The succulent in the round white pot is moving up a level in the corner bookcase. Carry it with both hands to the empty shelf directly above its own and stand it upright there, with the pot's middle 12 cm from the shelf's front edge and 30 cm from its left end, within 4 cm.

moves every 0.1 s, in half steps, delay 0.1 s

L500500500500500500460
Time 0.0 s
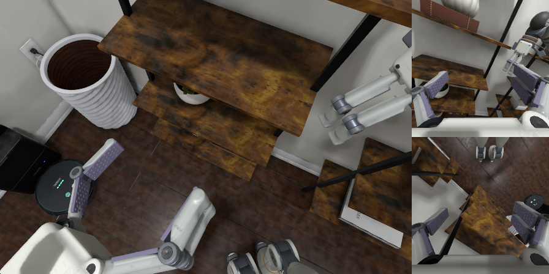C570 R552568284500600500405500468120e616525265 L483556263556507583579466449120e436590162

R488502495498500502500 L498502504500500500460
R471506490496502502500e481510517 L493504507498498502460
R444516477490504505500e461524537 L485506517494496506500
R414526467483506509500e445530540 L476510524491492507500
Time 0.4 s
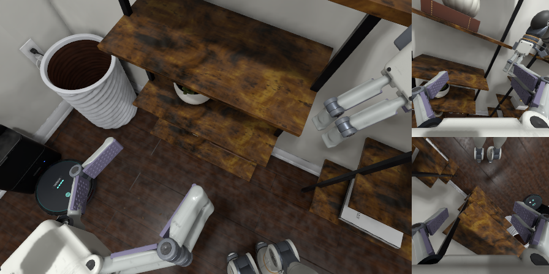C570 R547569282499600497405498469120e612527268 L481557265555509583580466451116e436589163

R397536458479506514500e439528533 L471512532489490509460
R391540453474508520500 L471516534489490511460
R396542450474510526500 L469516538489490511460
R400546446472512530500 L469520540489490511460
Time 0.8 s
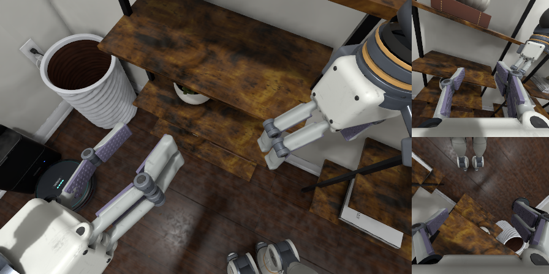C570 R527576274487598482404483476120e601531273 L476559271549519585585469458041e434585167

R404546442473514532500 L469520542489490511460
R412544443473514534500e492532529 L471522540489490511500
R422542448475514534500e499536532 L471524540489490511500
R432540452475516536500 L473524540489490511500
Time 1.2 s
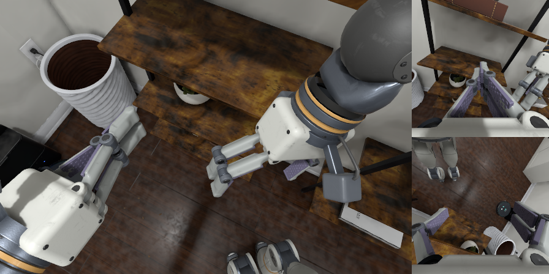C570 R510585263466588468409461489120e597537278 L470564279542529586590472466000e433580172

R439538461477516536500 L473524540491490511500
R444536467477516534500 L475524538491492509500
R448536476475516534500 L475526538491492509500
R453536484473516534500 L475528540493494509500
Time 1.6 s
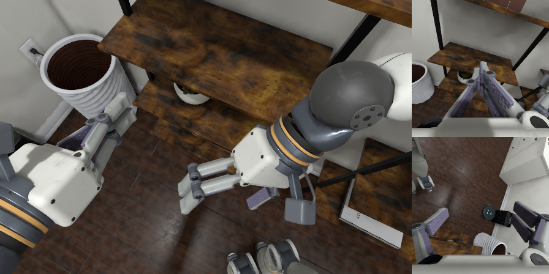C570 R498592256444573461419441506120e598544283 L465568287535537586593476472000e432576178

R456536495473516532500 L477528538493494509500
R460536501473516532500 L479528538493494507500
R461536507474516530500 L479530536493494507500
R463536513474518530500 L479532536495496508500
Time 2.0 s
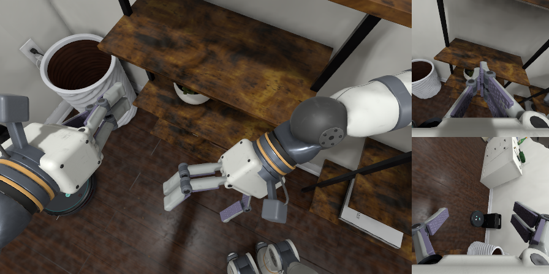C570 R490599255427552456434429525120e598557291 L460574294530543585595480476000e432573183

R464536519474520530500 L481532537495496508500
R466538521476522530500 L481534537496496506500
R470538526476524528500 L483536537496496506500
R472538526478524526500 L483538535498498506500
